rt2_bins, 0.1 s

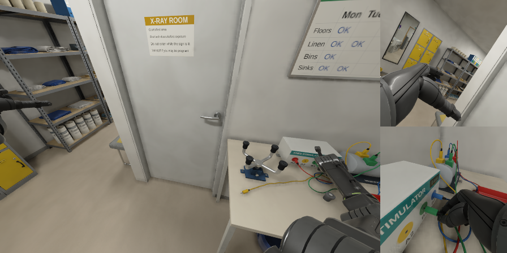R 194 -869 41, 41 -34 -85, -65 -76 0, 0, tips 12 35 104, 16 41 105, 6 36 58, -8 33 52, -17 33 47. L 578 175 494, 86 -48 -18, -51 -83 -23, 81, tips 13 10 103, 18 -89 104, 3 -89 105, -11 -90 102, -24 -88 86. Base. Head -28 33. Camera 130 -43 605, 74 -39 -55, -47 -88 0

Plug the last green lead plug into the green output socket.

0 129 127 128 128 128 128 255 128 130 127 129 126 127 128 128 127 128 128 127 128 128 127 128 128 128 128 128 128 0 128 128 128 128 128 128 128 128 128 128 128 128 128 128 128 128 128 128 128 128
